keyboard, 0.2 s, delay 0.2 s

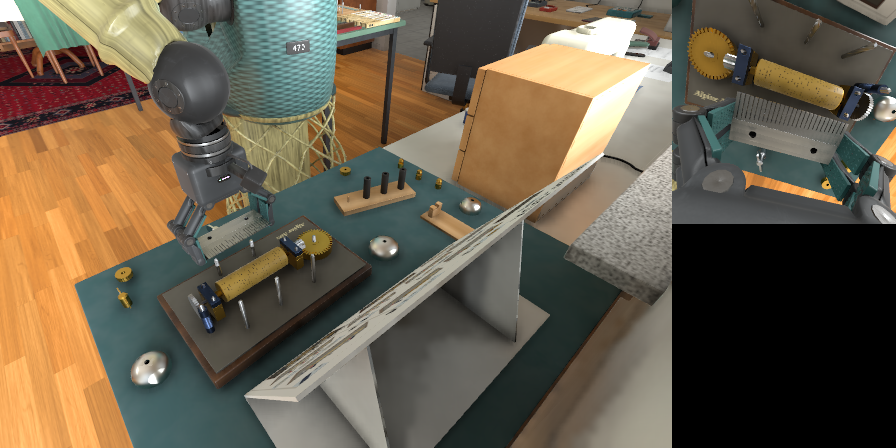R -165 376 409, 0 100 -1, -72 0 -70, 108. Base. Camera 470, 0 65 76, 100 1 0

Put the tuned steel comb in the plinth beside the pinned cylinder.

> f4 x10
